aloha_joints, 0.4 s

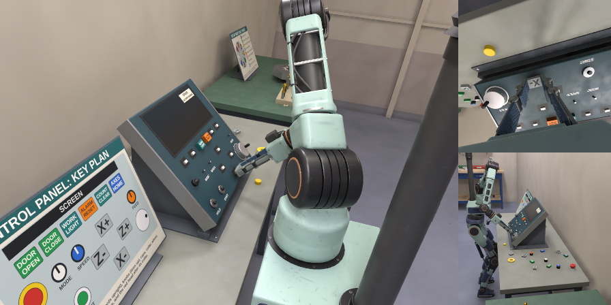R joints 65 45 -26 117 85 64 25, 248 -424 899, 71 -1 -70, 1 100 -1, 31. Torso joints 389. Base. Camera 68 563 1480, 20 -86 -47, -96 -28 9
[1.134, 0.788, -0.461, 2.048, 1.478, 1.108, 0.435, 0.23, 0.389, 0.000, 0.000, 0.000]

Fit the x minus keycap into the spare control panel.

[1.127, 0.804, -0.447, 2.044, 1.502, 1.096, 0.426, 0.16, 0.389, 0.000, 0.000, 0.000]
